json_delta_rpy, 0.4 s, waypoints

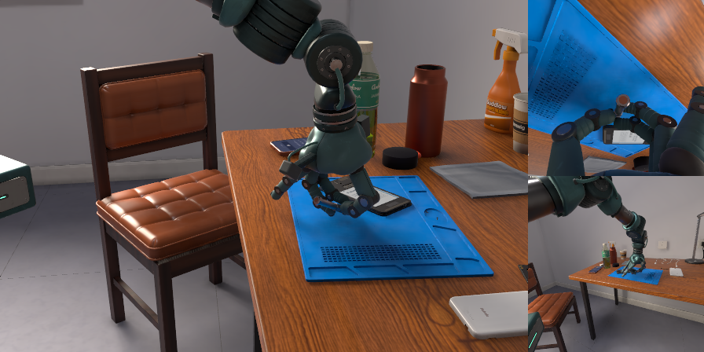R 649 407 29, 0 19 -98, -99 13 3, 1, tips 0 -11 128, 35 104 128, 12 12 134, -12 4 126, -35 90 140. Camera 1051 -299 404, -57 73 -37, 79 61 -1

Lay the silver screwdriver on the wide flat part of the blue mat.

{"arm": {"position": {"x": 4.9, "y": -6.4, "z": -16.0}, "rotation": {"roll": -7.9, "pitch": 2.9, "yaw": 0.2}, "thumb": {"thumb_x": 0.0, "thumb_y": 3.8, "thumb_z": -2.2}, "index": {"index_x": 0.0, "index_y": 0.1, "index_z": -0.1}, "middle": {"middle_x": 0.0, "middle_y": -5.9, "middle_z": -4.0}, "ring": {"ring_x": -0.5, "ring_y": 2.7, "ring_z": 3.6}, "little": {"little_x": 0.0, "little_y": 1.9, "little_z": -1.4}}}
